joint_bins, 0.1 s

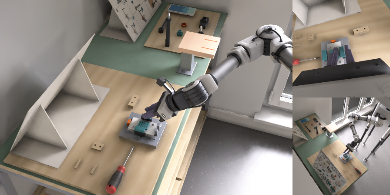R joints 61 87 -100 124 -145 67 78, 796 8 931, 74 -1 -67, -1 -100 0, 22. Torso joints 676. Base. Camera 500 813 1841, 25 -67 -70, -94 -34 0

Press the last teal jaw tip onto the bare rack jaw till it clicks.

131 132 135 134 136 133 127 117 128 128 128 128
